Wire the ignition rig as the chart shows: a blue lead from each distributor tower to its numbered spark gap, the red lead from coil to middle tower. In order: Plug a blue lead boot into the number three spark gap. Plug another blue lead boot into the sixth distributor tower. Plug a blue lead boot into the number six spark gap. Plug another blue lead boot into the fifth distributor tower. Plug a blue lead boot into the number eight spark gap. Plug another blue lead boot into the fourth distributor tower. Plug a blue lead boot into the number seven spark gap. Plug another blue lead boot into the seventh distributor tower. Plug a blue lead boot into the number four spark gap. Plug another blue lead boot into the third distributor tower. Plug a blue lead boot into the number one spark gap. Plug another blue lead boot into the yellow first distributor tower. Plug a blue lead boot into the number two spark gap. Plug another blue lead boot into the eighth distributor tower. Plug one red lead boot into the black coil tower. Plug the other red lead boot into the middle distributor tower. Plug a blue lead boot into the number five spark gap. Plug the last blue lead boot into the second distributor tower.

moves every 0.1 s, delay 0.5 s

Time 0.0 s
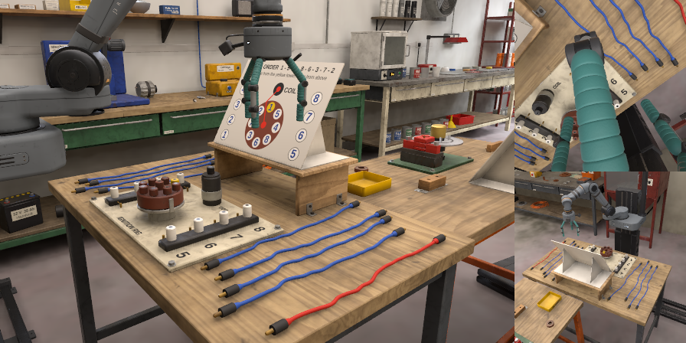C516 R508539486499600500562500421128e452449477

hold
R500502500
R500508500e500508500
R500516500e500517500
R500523500e500522500
R500526500e501522500
R500525500e501522500
R500522500e500521500
R500520500e500521500
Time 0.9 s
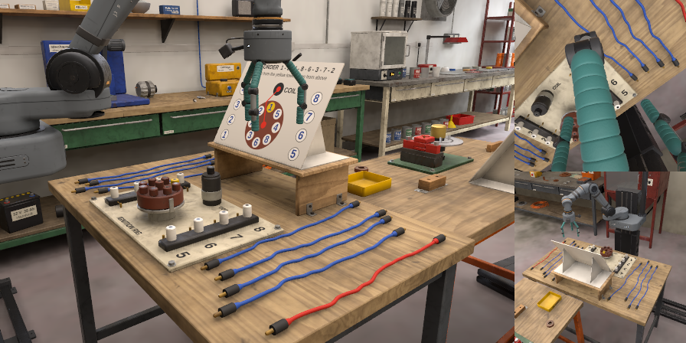C516 R508541486499600500562500421128e452450477

R500520500e500521500
R500520500e500520500
R500520500e500520500
R500515500e499519500
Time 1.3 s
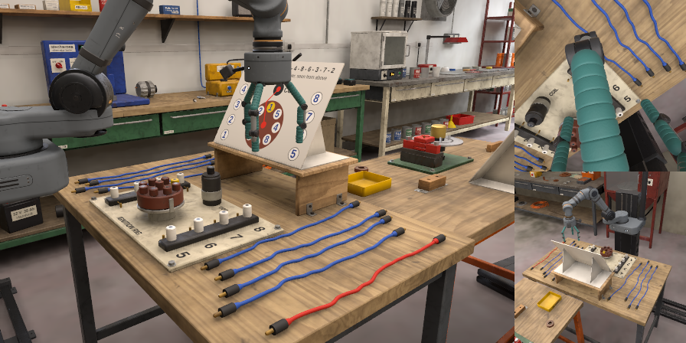C516 R508552486499600500562500421128e453460477

R500507500e498513500
hold
hold
hold
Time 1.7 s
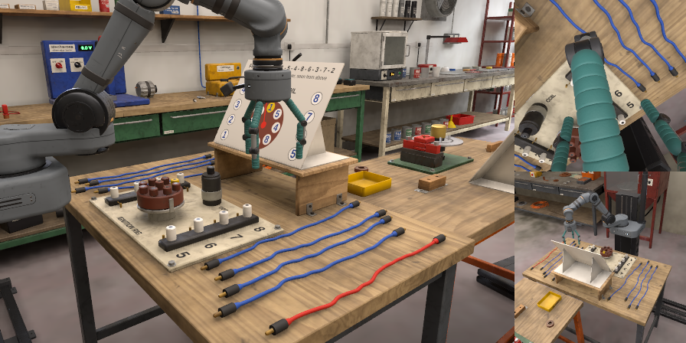C516 R508561486499600500562500421128e453469477

hold
R491502510499497502460
R481503521498493503460
R472504533497488504460
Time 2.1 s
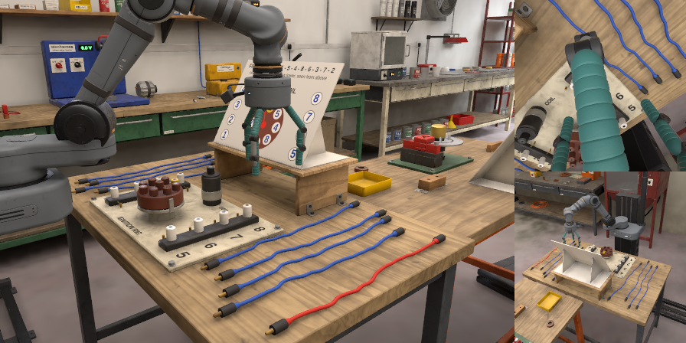C516 R508564486499600500562500421128e452474477

R466505540496486506460
R462506544496485507460
R461506546497484508460
R459506547497484509460
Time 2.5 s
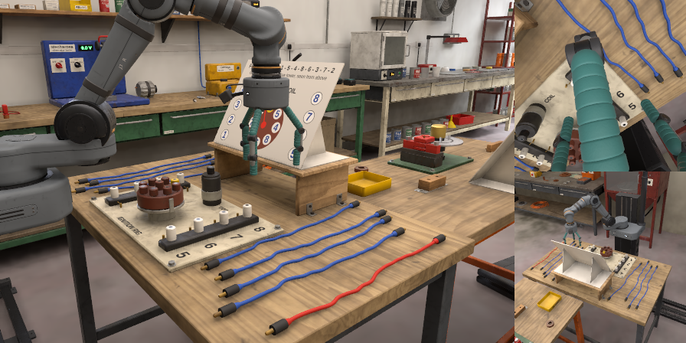C516 R506565489497600499564501423127e452474478

R459506547497484509460
R460506547498484509460
R459506546499484509464
R458507544499484510500
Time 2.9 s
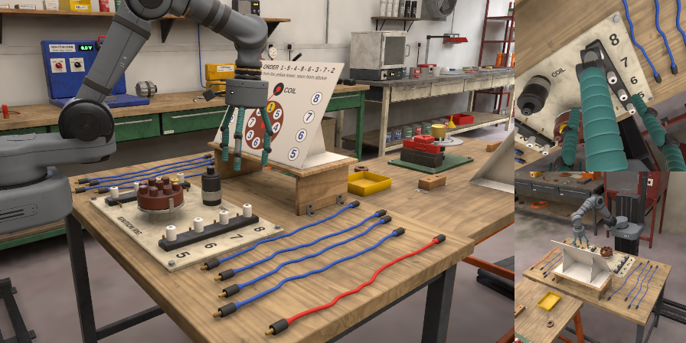C516 R491567506490599492579503439095e447473489

R455508543499484510500
R454509541500484510500
R453510538501485511500
R450511536501485511500
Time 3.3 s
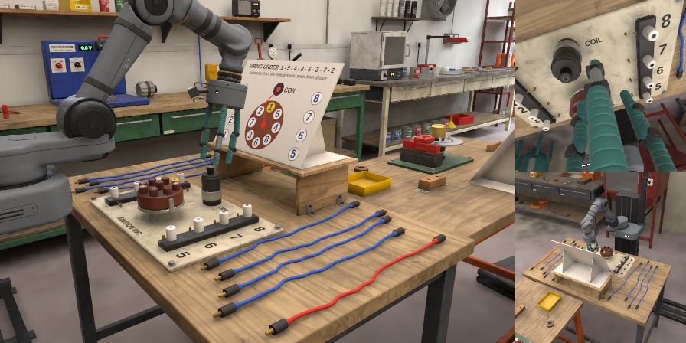C516 R473569527480597484591512459059e443475503

R450512533501485511500
R447513531502485511500
R447514529502486512500
R446514527502486512500
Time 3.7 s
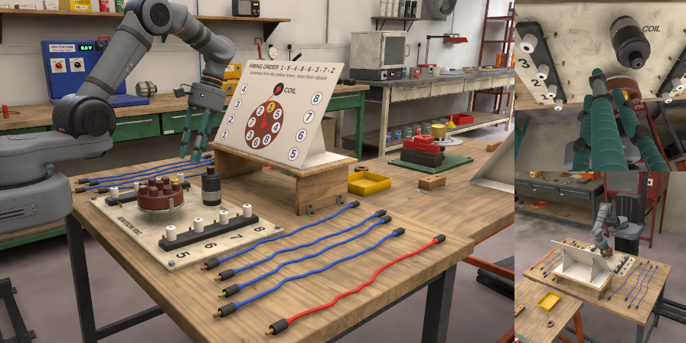C516 R453573545471593476595526482036e439480519

R446515526503487512500
R446515526503487512500
R446514525503487513500
R446515526504488513500
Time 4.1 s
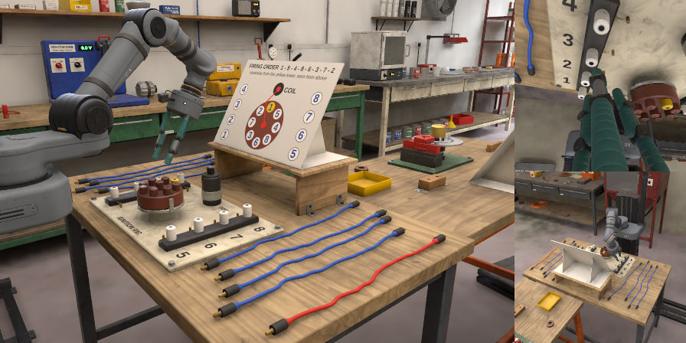C516 R430578559462587470591542505036e433486533

R447515526504489513500
R454512522504490511500
R463510518504492509500
R474507513503495507500
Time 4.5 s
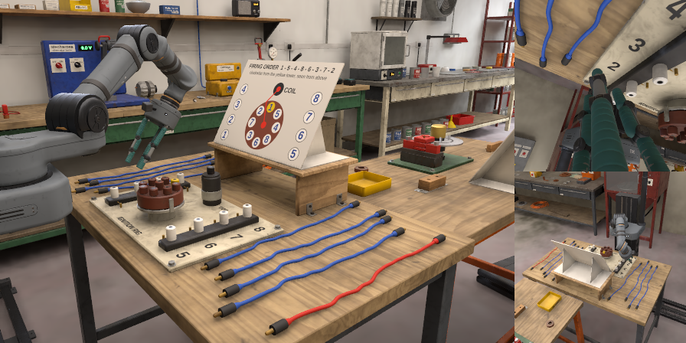C516 R406585570453580462579557524036e424496547

R482505509502497505500
R492502505
R498501502501500501500
hold
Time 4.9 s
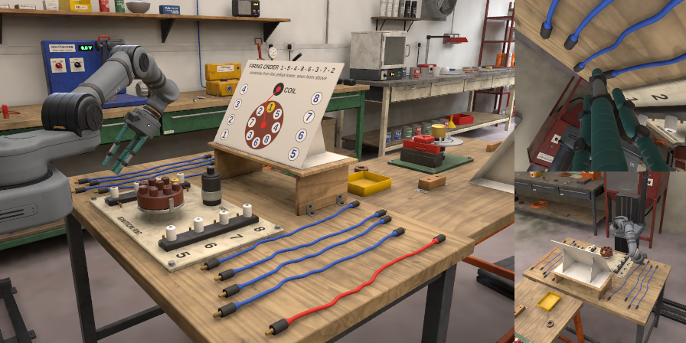C516 R384591580447573457562568539036e413508559

R501500500
R500500499
R495502495
R489505489
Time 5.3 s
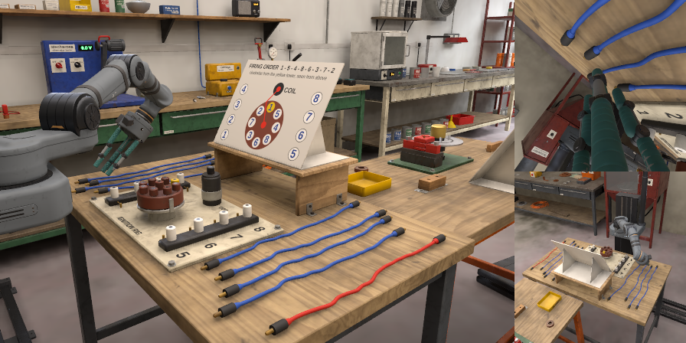C516 R377592583444571456556571543036e409514563

R484508483499499501500
R481510481
R482512483500499501500
R484512485
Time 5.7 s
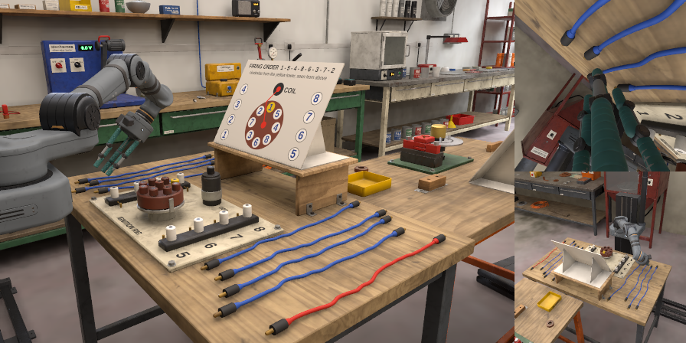C516 R377593583444570456556571543036e409514563

R487512488
R490511492
R494507495
R496504497500500500464
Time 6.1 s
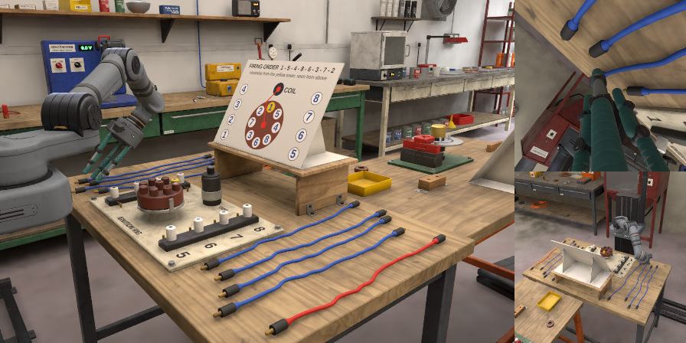C516 R370597576444569455554572543036e406510562

R498502499
R499501499
R499501499
hold
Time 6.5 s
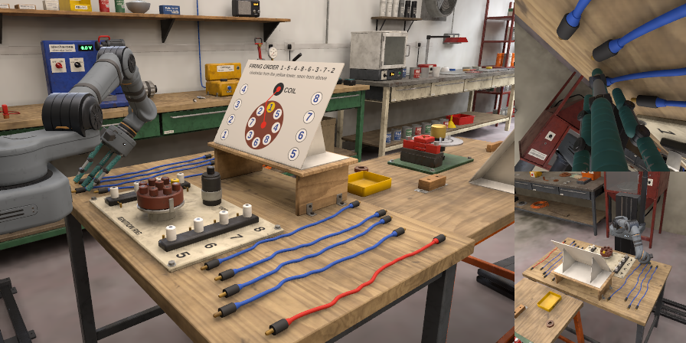C516 R364602571444569455554572544036e403509561

hold
R500500500
hold
R501499500
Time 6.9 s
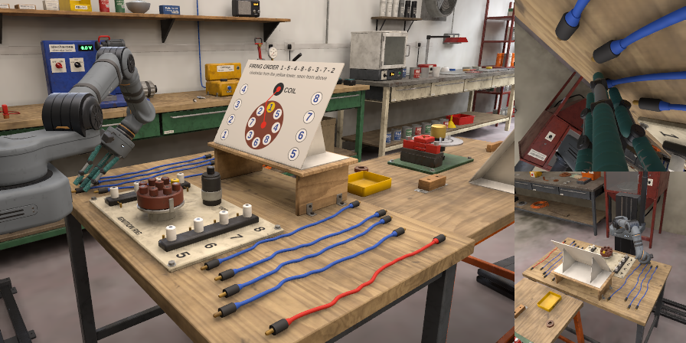C516 R364602570444569455554572544022e403509561

R500497500
R500495500
R500491500
R500486500
